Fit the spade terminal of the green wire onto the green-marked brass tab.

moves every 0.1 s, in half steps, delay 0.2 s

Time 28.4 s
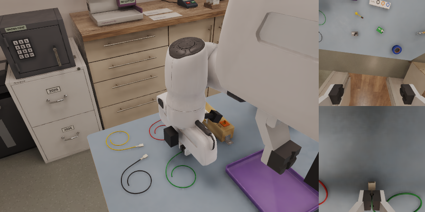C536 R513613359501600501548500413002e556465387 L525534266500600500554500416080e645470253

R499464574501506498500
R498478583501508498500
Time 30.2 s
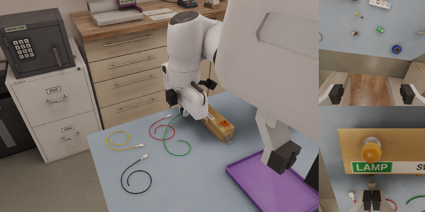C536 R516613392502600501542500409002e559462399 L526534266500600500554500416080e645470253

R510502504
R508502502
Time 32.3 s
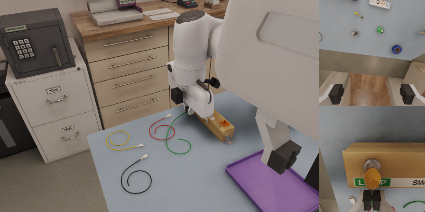C536 R519613394502600501542500409002e560462399 L526534267500600500554500416080e645470253

R497498498
hold
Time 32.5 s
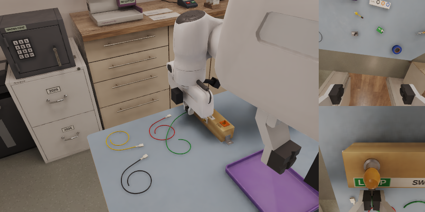C536 R519613394501600501542500409002e560462400 L526534267500600500554500416080e645470253

R495498497
hold
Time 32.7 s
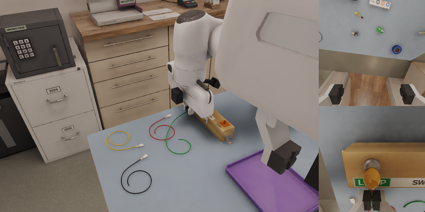C536 R519613394502600501542500409002e560462400 L526534266500600500554500416080e645470253

hold
R498498499499500502515
R500500500
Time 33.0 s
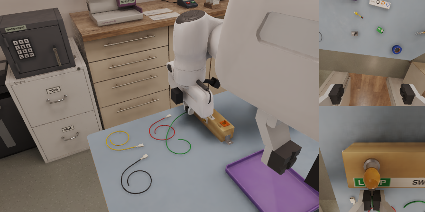C536 R519613394502600501542500409002e560462400 L526534267500600500554500416080e645470253

hold
hold
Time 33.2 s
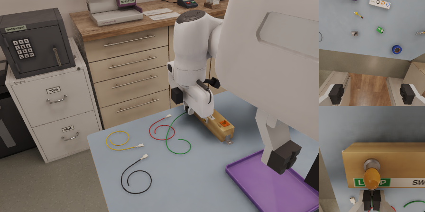C536 R519613394501600500542500409005e560462400 L526534266500600500554500416080e645470253

R500498500
R498494499
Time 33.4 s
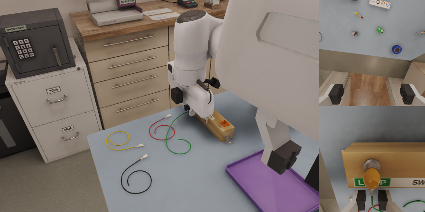C536 R519613394501600500542500409017e560462400 L526534267500600500554500416080e645470253

R493482496
R487468494
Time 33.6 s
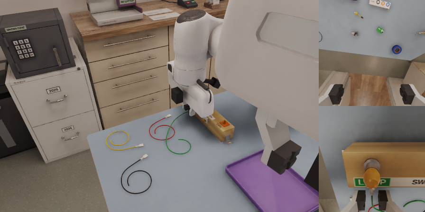C536 R518612394501600500542500409017e561462400 L526534267500600500554500416080e645470253

R479448492
R477436491
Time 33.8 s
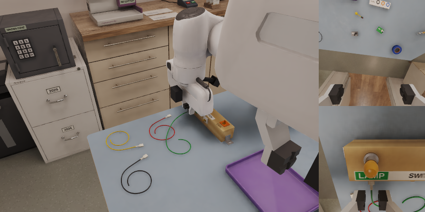C536 R517609393501600500542500409017e566460400 L526534267500600500554500416080e645470253

R480438490
R484452492
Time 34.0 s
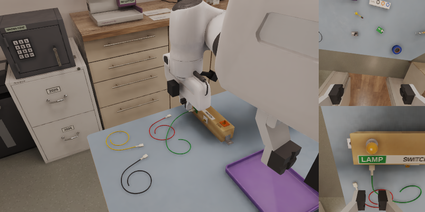C536 R515602392501600500542500409017e575457396 L525534267500600500554500416080e644470253

R490472496
R497490498
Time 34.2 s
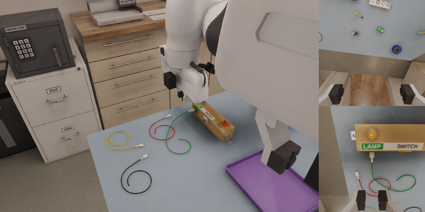C536 R513597391501600500542500409017e582456394 L525534267500600500554500416080e644470253

hold
hold
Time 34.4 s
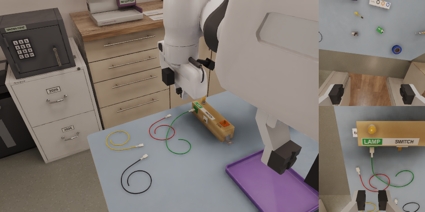C536 R512595391501600500541500409017e583455393 L526534267500600500554500416080e645470253

hold
hold
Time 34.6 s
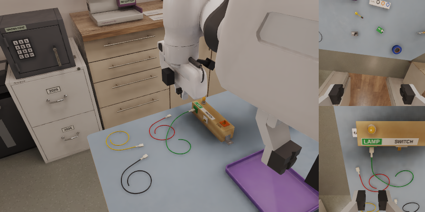C536 R512595391501600500542500409017e583455393 L526534267500600500554500416080e645470253

hold
hold
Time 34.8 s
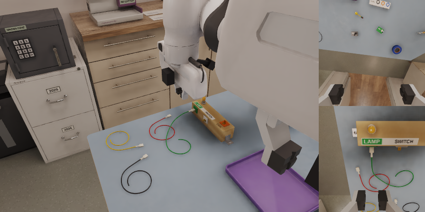C536 R512595391501600500542500409017e583455393 L526534267500600500554500416080e645470253

hold
hold
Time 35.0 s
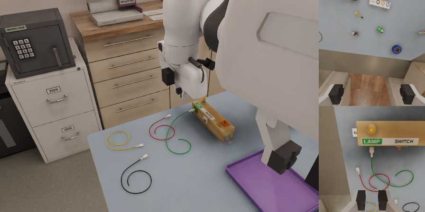C536 R512595391501600500542500409017e583455393 L526534267500600500554500416080e645470253

hold
hold
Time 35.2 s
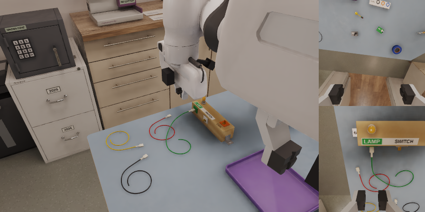C536 R512595391501600500542500409017e583455393 L526534267500600500554500416080e645470253

done
